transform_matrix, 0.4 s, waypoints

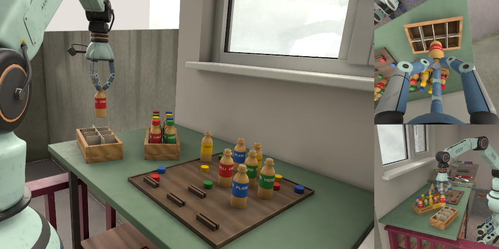R 417 428 241, 0 -1 -100, 82 57 -1, 12, tips 0 -15 147, 13 7 146, -11 7 146. Base. Camera -105 -475 382, 71 65 -26, 68 -73 6
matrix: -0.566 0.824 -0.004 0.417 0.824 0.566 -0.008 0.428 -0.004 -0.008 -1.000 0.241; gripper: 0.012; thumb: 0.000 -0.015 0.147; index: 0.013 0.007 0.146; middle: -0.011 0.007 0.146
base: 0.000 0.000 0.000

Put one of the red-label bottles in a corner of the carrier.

matrix: -0.581 0.814 -0.004 0.403 0.814 0.581 0.005 0.502 0.006 0.000 -1.000 0.214; gripper: 0.000; thumb: 0.000 0.000 0.138; index: -0.005 -0.004 0.135; middle: 0.007 -0.005 0.134
